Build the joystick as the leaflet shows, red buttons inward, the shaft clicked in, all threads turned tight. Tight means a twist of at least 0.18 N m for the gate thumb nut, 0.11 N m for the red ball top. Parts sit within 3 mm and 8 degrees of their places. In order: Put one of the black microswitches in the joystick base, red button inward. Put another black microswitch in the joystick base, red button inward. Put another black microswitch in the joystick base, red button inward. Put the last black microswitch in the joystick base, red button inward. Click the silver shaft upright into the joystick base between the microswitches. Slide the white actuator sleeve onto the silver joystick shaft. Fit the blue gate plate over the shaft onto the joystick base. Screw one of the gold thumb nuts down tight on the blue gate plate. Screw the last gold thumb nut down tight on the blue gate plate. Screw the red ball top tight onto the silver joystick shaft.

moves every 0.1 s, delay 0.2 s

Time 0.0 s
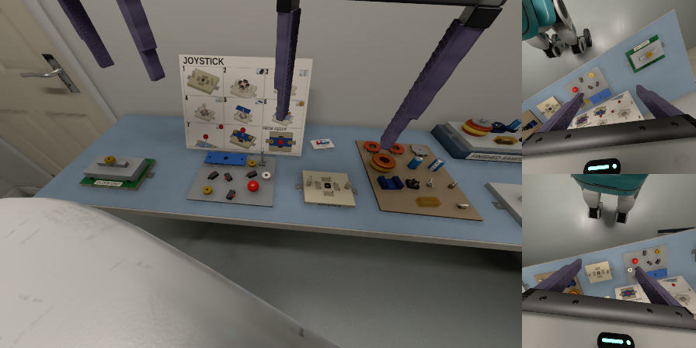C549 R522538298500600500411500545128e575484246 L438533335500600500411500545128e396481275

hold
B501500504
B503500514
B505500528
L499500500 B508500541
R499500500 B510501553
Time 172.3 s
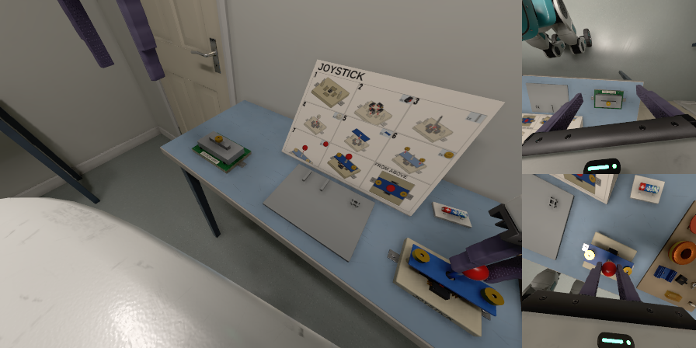C549 R592590266500600500584500446034e628539202 L438533336500600500411500545128e396481275

R500500500500555500500
R500500500500555500500
R500500500500555500500
R500500500500555500500e500496500
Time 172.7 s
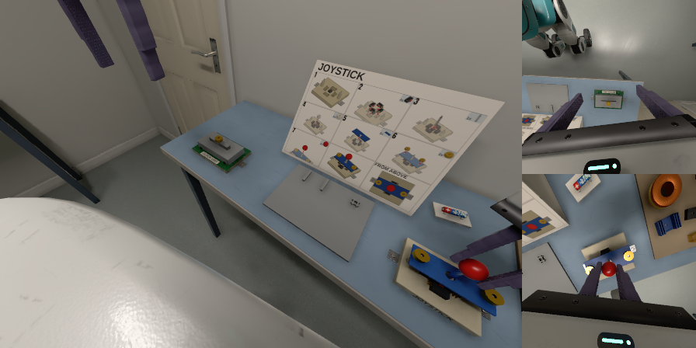C549 R592590266500600500517500401034e628538202 L438533336500600500411500545128e396481275

R500500500500556500500
R500500500500556500500
R500500500500555500500
R500500500499555500500
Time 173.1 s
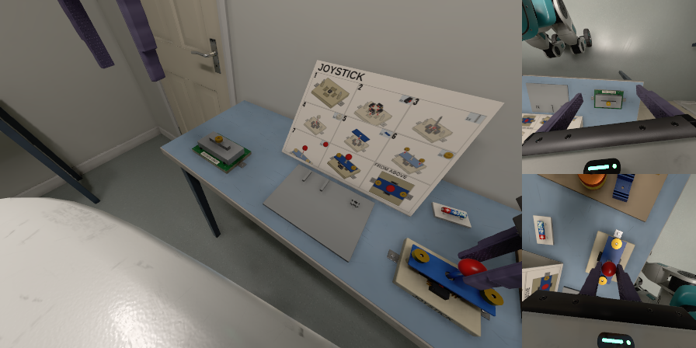C549 R592591266500600500438500422034e628538202 L438533336500600500411500545128e396481275

R500500500499555500500e500497502
R500500500500555500500
R500500500500556500500
R500500500500556500500
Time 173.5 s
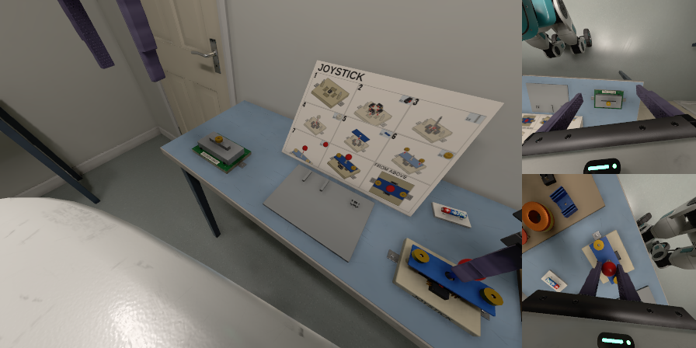C549 R592591266500600500400500493034e628537202 L438534336500600500411500545128e396481275

R500499500500555500500e500497500 Le500501500
R500499500500555500500
R500500500500555500500
R500500500500555500500
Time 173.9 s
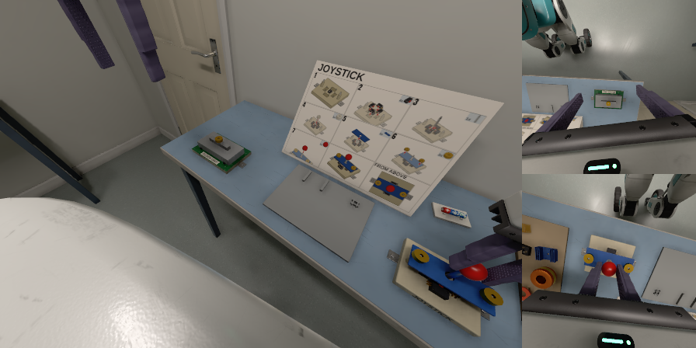C549 R592591266500600500428500570034e628536202 L438533336500600500411500545128e396481275

R500500500500556500500e499497500
R500500500500556500500
R500500500500550500500
R500500500500542500500
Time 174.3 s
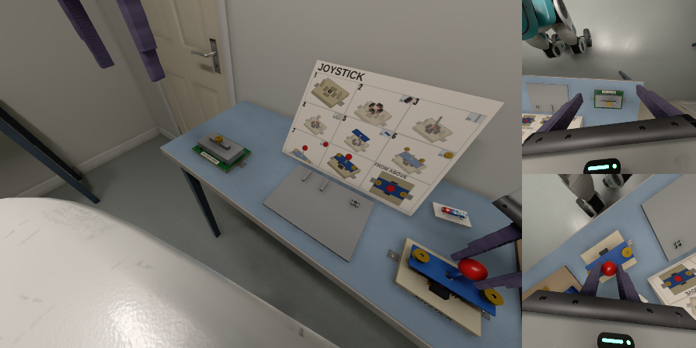C549 R592591266500600500504500600034e628536202 L438533336500600500411500545128e396481275

R500500500500528500510
R500500500500512500507
R500500500500496500500
R500500500500483500500
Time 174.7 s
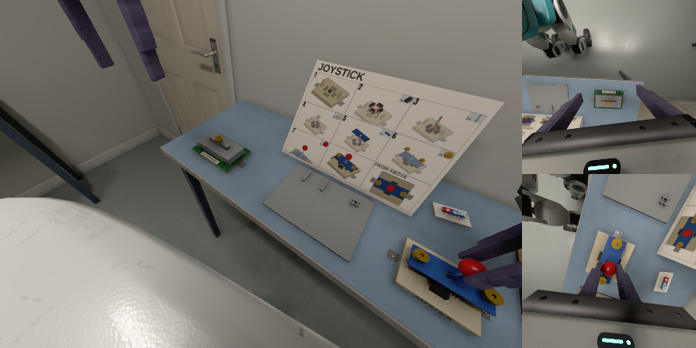C549 R592591266500600500545500589044e628536202 L438533336500600500411500545128e396481275

R500500500500470500500
R500500500500456500500e500499499
R500500500500448500500
R500499500500445500500
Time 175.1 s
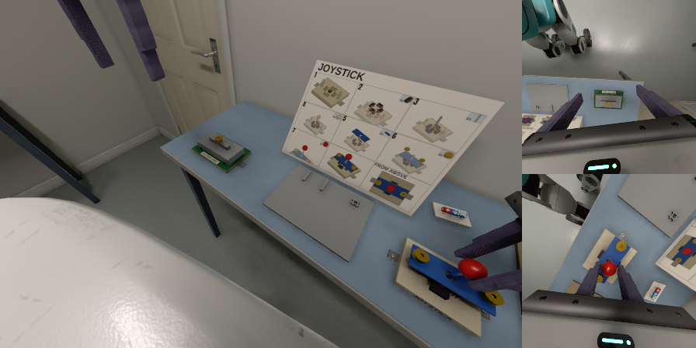C549 R592591266500600500503500600041e628536202 L438533336500600500411500545128e396481275

R500500500500445500500
R500500500500445500500e499498500
R500500500500445500500
R500500500500445500500
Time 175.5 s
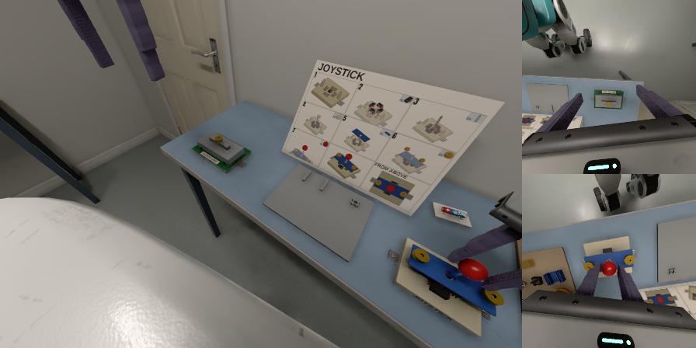C549 R592591266500600500429500570041e628536202 L438533336500600500411500545128e396481275

R500500500500444500500
R500500500500444500500
R500500500500445500500
R500500500500445500500e500499501
